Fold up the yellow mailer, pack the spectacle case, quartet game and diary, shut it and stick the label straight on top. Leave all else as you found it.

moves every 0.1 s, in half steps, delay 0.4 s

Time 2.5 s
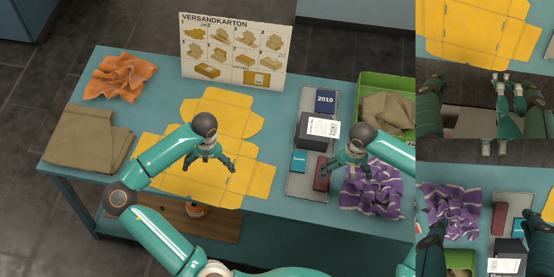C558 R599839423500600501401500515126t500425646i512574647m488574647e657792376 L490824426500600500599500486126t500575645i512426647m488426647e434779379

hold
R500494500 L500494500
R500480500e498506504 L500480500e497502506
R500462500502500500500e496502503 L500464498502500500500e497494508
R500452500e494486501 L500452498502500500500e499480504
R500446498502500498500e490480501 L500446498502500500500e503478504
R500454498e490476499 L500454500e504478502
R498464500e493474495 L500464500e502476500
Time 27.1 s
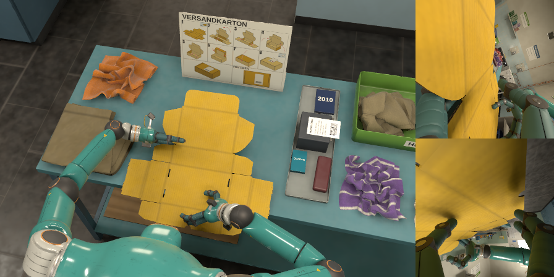C558 R478870414438563547437496422101t500442645i512559647m488560647e571828338 L464855470597524491517414451048t500532645i512466647m488466647e377826409

Rt500494500 Lm500510498
Lm500510498
Lm500510498
Rt500493499i500501499 Lm500510498
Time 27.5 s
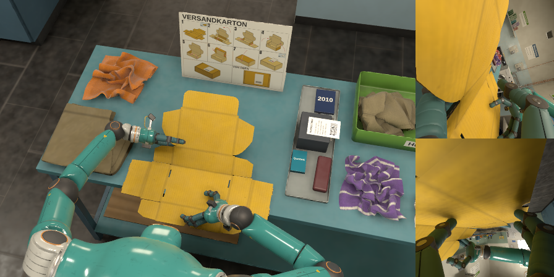C558 R478871414438563548437498422102t500441646i512559647m488560647e570829337 L464855469597523490516414451048t500532645i512469646m488464647e377827409

L498496499500502498500t500492500i500501500m500502500
Ri500501500 L494494491500504498500t500497500i500503500m500503500
Rt500492499 L489492480505504497500t500490497i500509498m500510498
L485492471517506494500t500484494i500516496m500519496
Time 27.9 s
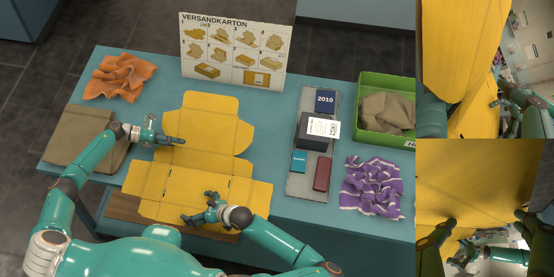C558 R478871414439563548437498422102t500441646i512559647m488560647e570829337 L464855469597523490516414451046t500532645i512471647m488466647e377827409

L485494463531510492500t500479492i500519494m500523494
L484496459543512491500t500485494i500513496
L485500456551512492500t500487495i500513496m500521494
L487506454553514491500t500494499i500508499m500516496
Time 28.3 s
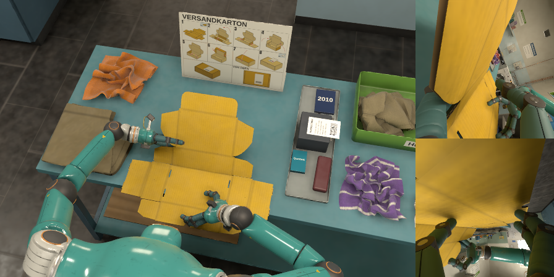C558 R478871414438563548437497422103t500440646i512560646m488560647e570829337 L463853467597521489513415449040t500526645i512473647m488465647e374827408

L487512454550514496500t500518509i500487506m500500503
L487518456543514500500t500522509i500482506
Rt500492498 L490520459532514503500t500523508
Ri500499500 L493522465521512503500t500506501i500494501
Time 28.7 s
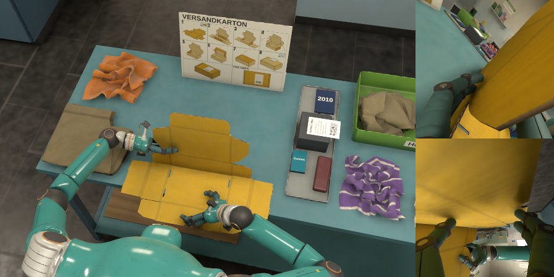C558 R478871414438563547437497422104t500439646i512560647m488560647e570829337 L460852458597519487503434425004t500506637i512492641m488479645e367832401

L495522472511508503500t500497499i500499500
Rt500493499 L495522481503506505500t500494498i500501500
L497518486499504504500m500502499
Rt500494499 L498516490i500501500
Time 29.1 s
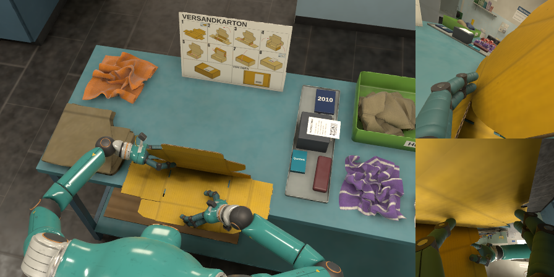C558 R478871414438563547438497422104t500439646i512560647m488560647e570829337 L458854448596522484493462408030t500526647i512479647m488477648e361835395

L499514494t500498500m500503499
hold
Ri500500501 L500510500
Ri500500501 Lm500504499
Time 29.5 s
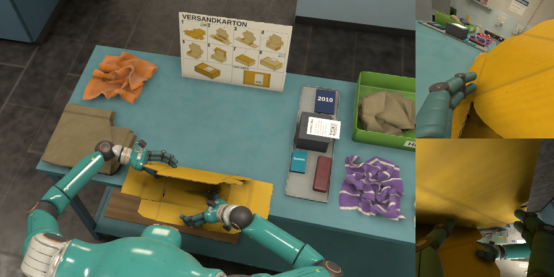C558 R478871414438563547438497422105t500438645i512560647m488560647e570829337 L457856444595525481490467406028t500523646i512478647m488478648e359836393

Ri500500501
Rt500494500i500500499 Lt500498499
Ri500500499 Lm500505498
Rt500495500
hold
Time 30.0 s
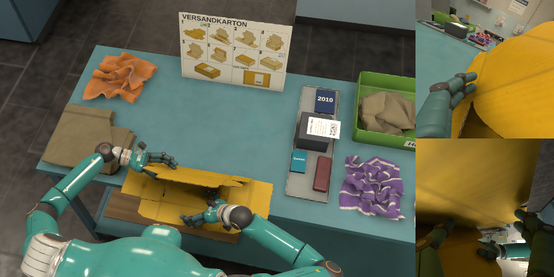C558 R478871414438563547438497422105t500438645i512560647m488560647e570829337 L456857443595525481490468406027t500523646i512479647m488477647e359837393

hold
Ri500499500 Lm500506499
Rt500494499
Lm500506498
hold
Lm500507498
Ri500499501
Lt500497500
hold
Lm500507498
Rt500506500i500491500m500492500 L500506498t500507500i500492500m500498499
Rt500511500i500488500m500488500 L499498494t500511499i500490500m500495499
Rt500511500m500488500 L503490503496498501500t500512499i500492500m500494499
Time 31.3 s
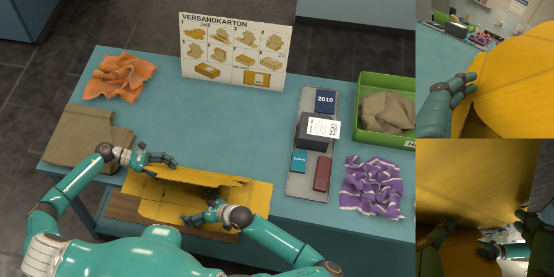C558 R478871414438563547438497422104t500439646i512560647m488560647e570829337 L456857443595525481490468406027t500522646i512479647m488478647e359837393

Rt500510500i500488500m500488500 L506480525493494498500t500508499m500496499
Rt500510501i500487500m500488500 L511478547485490496500m500497499
Rt500511501i500487500m500488500 L515480560467486498500t500499501
Rt500513501i500487500m500488500 L516488564451484502500t500497501m500499500
Rt500514501i500487501m500495500 L516496566442484506500
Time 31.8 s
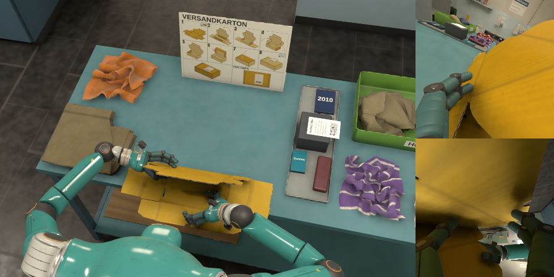C558 R478871415438563547437497422091t500443645i512554646m488549647e570829338 L457855443595524482491466406045t500533645i512470647m488472646e358836393

Rt500516501i500487501m500495500 L498498560446486507500
Rt500517501i500488500 L464496548465490507500m500500501
R498524492t500518501i500488500 L434496535481494505500m500501501
R498520492 L414494527
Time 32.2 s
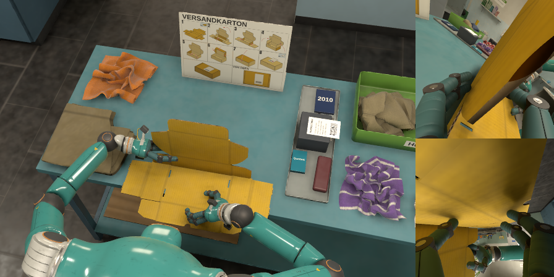C558 R478871415438563547437496422079t500444645i512546646m488535647e570828338 L460851456597519486500441419047t500533646i512469647m488468646e365833399

R498508492 L409492514497498503500
R498488492t500513500i500495499 L415490496496496509500
R500476500489504497500t500512500i500494500 L433490469494494516500
R501474514483510488500t500504499i500495499m500496499 L454492439491492523500
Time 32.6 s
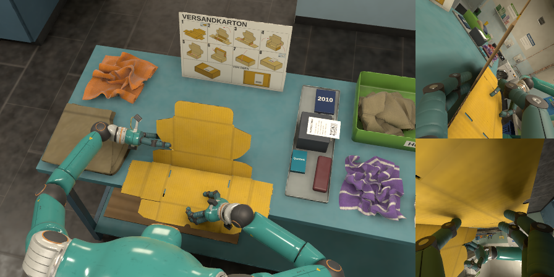C558 R478871415438563547437496422068t500451646i512541647m488532647e571828338 L451850466597520487507424436046t500532646i512469647m488468647e367828405

R505484519475516481500t500513497i500486498m500488498e484484560 L468496419486490528500e400462444
R509488527469522475500t500504499i500497499m500498499e472480579 L479500404482486529500
R510492533463528468500t500500501i500502501m500504501e457476595 L489506396478482526500
R511492536458530465500 L507514387474478519500
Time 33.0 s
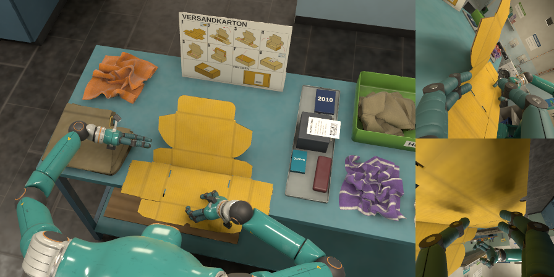C558 R479868415441567544435493424050t500465646i512533647m488531647e571827340 L434847462596528490517422439045t500532646i512469647m488469647e353824400

R511492536458530465500 L526522389472476511500
R511492536460530464500t500499500 L533524389471474509500
R511492536461528466500 L532524393471472509500
R509494529469522473500 L527520407475476506500
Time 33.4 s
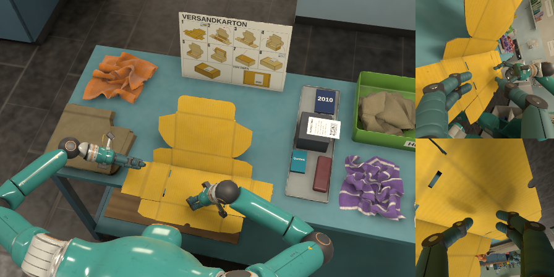C558 R481865421464587534421491440042t500470645i512529646m488529646e565823356 L430848441589546497540421454045t500532646i512469647m488469647e332814388

R505496519479516480500 L524514422481480505500
R505498513484512485500 L522514431481484505500e500514492
R504500509489508490500 L524514428481484505500e500560465
R501502504495504495500 L522518423479480507500
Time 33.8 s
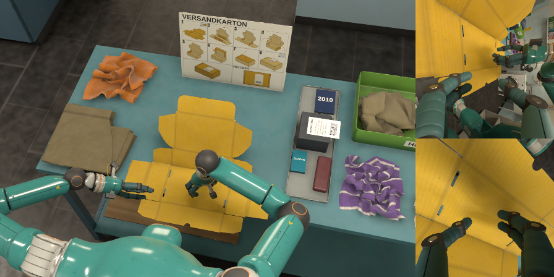C558 R484863428493599510408497461045t500468646i512530647m488531647e550815376 L436853417585553505553417481045t500532646i512469647m488469647e324803381

L516512447485484506500
L507506480494492501500
hold
hold
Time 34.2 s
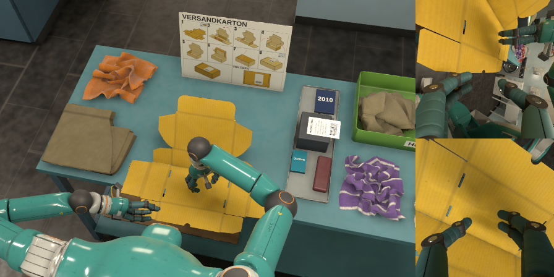C558 R485863431503600500405502468045t500468646i512530647m488531647e542811383 L441856401582557508557418500045t500532646i512469647m488469647e323806378

hold
hold
R500502500
R500504500
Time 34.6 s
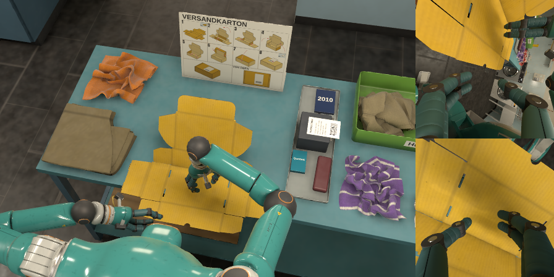C558 R485863431503600499405503468045t500468646i512530647m488531647e541810383 L443857396581558510558419507045t500532646i512469647m488469647e324815372

hold
R500502500
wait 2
R500524502 L521518493500496498500
R499546506500498500500 L542536488501492498500
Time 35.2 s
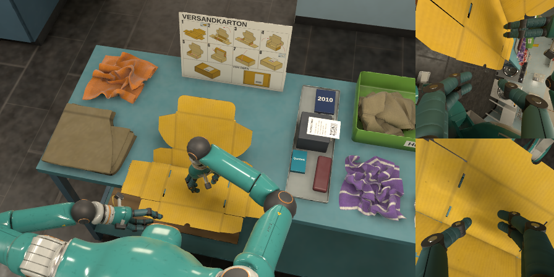C558 R485863431503600499405503468045t500468646i512530647m488531647e541811383 L443857396581558510558419507045t500532646i512469647m488469647e324815373

R501546504 L554546485501490496500
R500534502 L556552486501490496500
R500526500 L548558492
R502526500 L533554498
Ri500502501 L517534502
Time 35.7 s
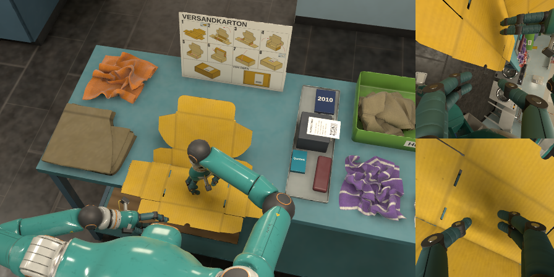C558 R485869431503600499405503467045t500468646i512530647m488531647e540813383 L449863395581557513556418509045t500532646i512469647m488469647e328824370

Ri500503501m500503501
Ri500504501
Rm500504502
hold
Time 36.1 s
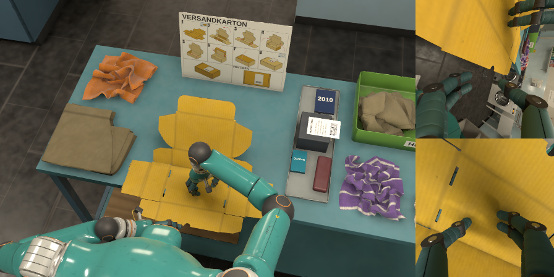C558 R485871431502600500406501467044t500468645i512529646m488529646e540814382 L458874393582556516555417510045t500532646i512469647m488469647e338840363

Ri500505502
Rm500504503 L501498506
Rm500505503 L500498508
Ri500506503
hold
Rt500499501m500506503
Ri500507502
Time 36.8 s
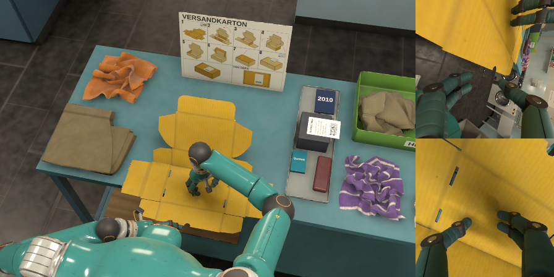C558 R485871431502600500406501467044t500468645i512529645m488529645e540814382 L458875393581556516555417510045t500532646i512469647m488469647e339841363

Ri500507502 L505496511e501496514
Rm500507503 L509494529e508494531
Ri500508502 L510482541
L508464539499504504500
Rm500508503 L502448534498510509500
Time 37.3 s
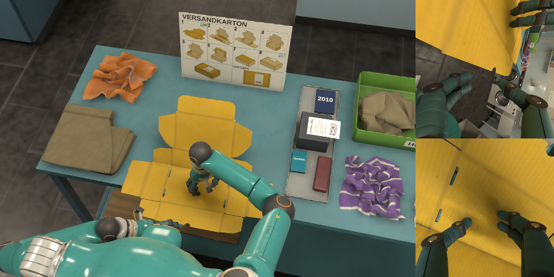C558 R485871431501600500406501467044t500469646i512529646m488530646e540814382 L458874394581556516555417510045t500532646i512469647m488469647e339840363

Rt500498500i500509502 L498442533497514513500
R501526498 L498442542498520519500
Rt500498500 L500448551501524520500i500504499
Rm500508502 L503460561503530520500i500505499
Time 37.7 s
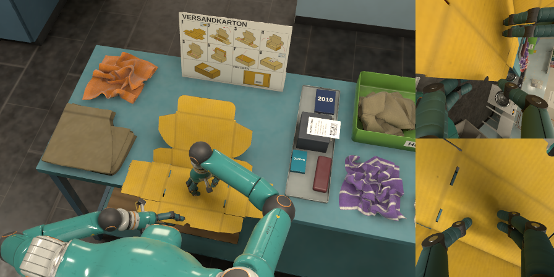C558 R485871431501600500406501467044t500469646i512530646m488530646e540814382 L460870400581557515556418510046t500532646i512469647m488469647e341838372

Rt500501500 L506476568503538514500i500505499
Rm500508502 L509488570502536508500
L508500560503526503500
Rm500508502 L506504542502516500500
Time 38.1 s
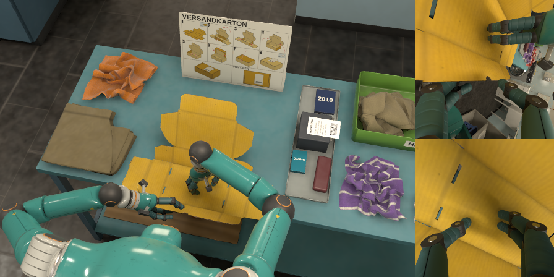C558 R485871432500600501405501468046t500467646i512531647m488530647e540814382 L460859407574567503567426503047t500532646i512466647m488469647e343825391

L503502522
hold
L503502512
Rt500501499 Li500499500
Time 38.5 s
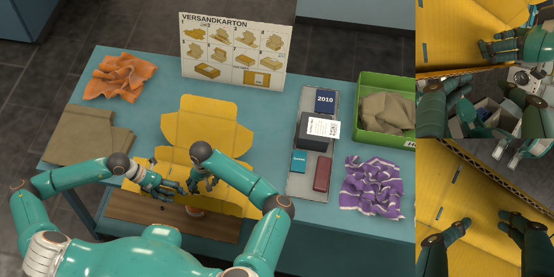C558 R485871432500600501405501468047t500467646i512532647m488531647e540814382 L461856419568572486570430486045t500532646i512470646m488469647e351817404

Ri500506502
hold
hold
Rt500499501 Li500499501
Li500498501
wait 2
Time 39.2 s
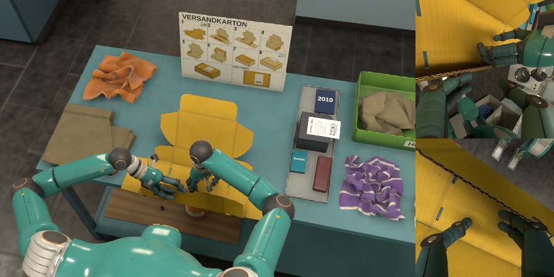C558 R485871433500600500405500468046t500468646i512532647m488531647e540814382 L462856421568572484570430485045t500532646i512470646m488469647e352817404

Ri500505502
Li500498501
hold
Li500497501
Li500497500
L491500504504498499500t500507500i500489500m500493500
Rt500500499i500505501 L469496489504494499500t500515500i500478499m500485500
L449498467502486500500t500522500i500467498m500477500
L440508449500474498500t500518500i500468497
Ri500504502 L436512450495468497500i500476496
Rt500500501 L431510471486468503500i500497499
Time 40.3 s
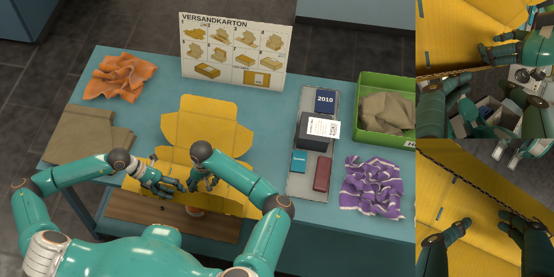C558 R485871433500600500405500468046t500468646i512532647m488531647e540814382 L460855421568572486570430485052t500536646i512467647m488466647e351816404

L423506498476470510500i500509502
L415498521467472516500i500512503
L415492533464474519500
L426492541464472519500
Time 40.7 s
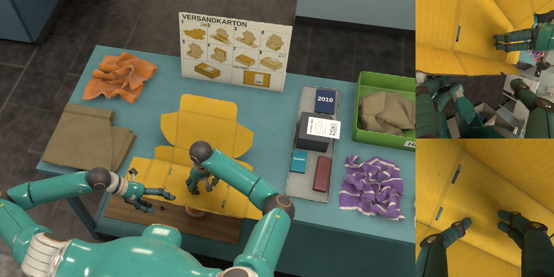C558 R485871432500600500405500468046t500468645i512531646m488531646e540814382 L446856411570571498571430501099t500556646i512432644m488446647e336813392

L447498552464466519500i500502500
L479506565466456514500
L502512576468450514500
Rm500509502 L509514580470448513500
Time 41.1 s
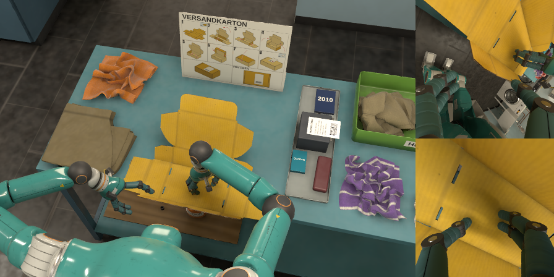C558 R485871432500600500405501468046t500468646i512531647m488531647e540814382 L428856416562578494575443533095t500556646i512443647m488445647e326802386

L511514580470446513500
L511514578470446513500
L510514574472448513500
L507514564476454512500
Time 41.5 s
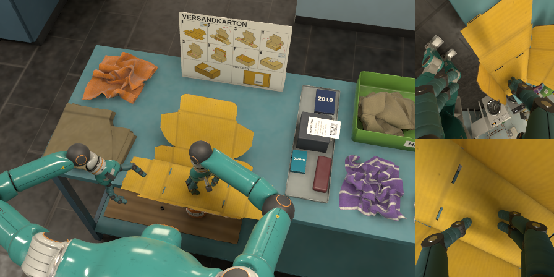C558 R485871432501600500405501468046t500468646i512531647m488531647e540814382 L423857430555583493562464570094t500556646i512445647m488445647e329800391

Rt500500499 L506510550483466508500
L502504524493484504500
L499502506
Rm500510502
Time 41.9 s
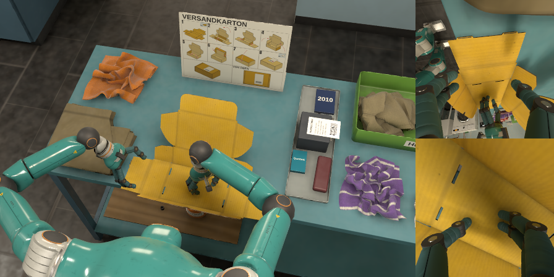C558 R485871432501600500405501468046t500468646i512531647m488531647e540814382 L425860446549587495531487594094t500556646i512445647m488445647e339804400

Rt500500501
hold
hold
L500502498
hold
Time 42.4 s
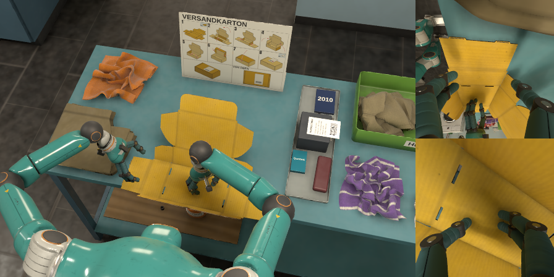C558 R485871432500600500405500468046t500468645i512531647m488531646e540814382 L426861451548588496521493598094t500556646i512445647m488445647e343804404

L500502500
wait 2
L510510522500504500500t500503500i500497500m500496500
L520520547498508500500
L533524558i500497500
L543522551500502502500
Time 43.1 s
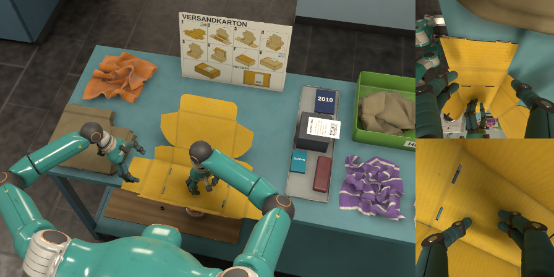C558 R485871432500600500405501468046t500468646i512531647m488531647e540814382 L426861451548588496521493598094t500556646i512445647m488445647e342804403

Rt500500499m500510502 L555516513
Ri500504502 L560508467
L537502433
Ri500503502 L515498416500500500500
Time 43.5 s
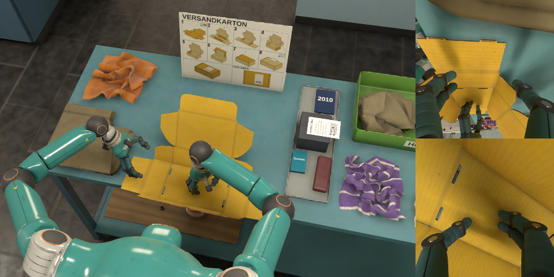C558 R485871432501600500405501468046t500468646i512531647m488531647e540814382 L430864459547588493524494597099t500559646i512442647m488442647e351807408

Rt500500501 L527498425
L553498448
Rm500511502 L562498468t500499500
L546500485498500500500t500499499
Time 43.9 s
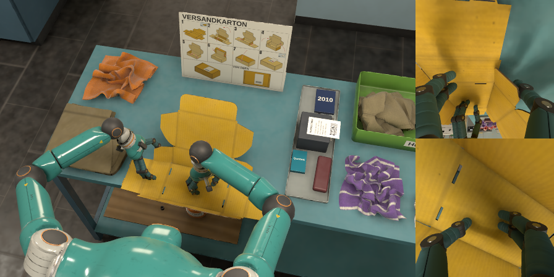C558 R485871432500600500405500468046t500468645i512532647m488531647e540814382 L440866454547588494525493597101t500560646i512442647m488442647e355809410

L500496498493492504500
L451492510487484507500
Rt500499500 L419490516482478511500
L409492516480474511500
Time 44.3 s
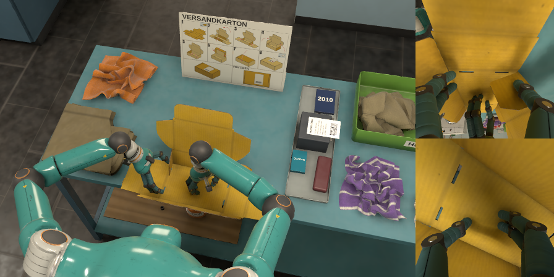C558 R485871432500600500405500468045t500468646i512531647m488531647e540814382 L449866441547588495524493597101t500560646i512442647m488442647e356811410

Rm500511502 L408500512484478510500t500501501e450470479
L412512501489488507500
L422522482495494503500
L440524465
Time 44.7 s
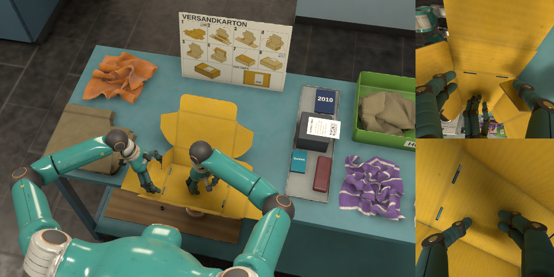C558 R485871432501600500405501468045t500468646i512531647m488531647e540814382 L441864442543590492513503599100t500559645i512441647m488442647e352808409

L479518456
L521510460
Ri500503501 L550506486
L562502520
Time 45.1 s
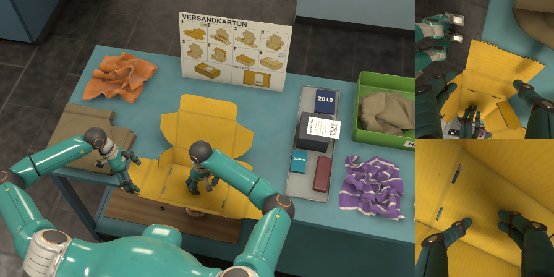C558 R485871432500600500405500468046t500468646i512531647m488531647e540814382 L422866441539591489501511599101t500560646i512442647m488442647e341803402

L557496548500502500500
L550492560502506501500
Rm500511502 L561490539511522502500
L577490510517536504500
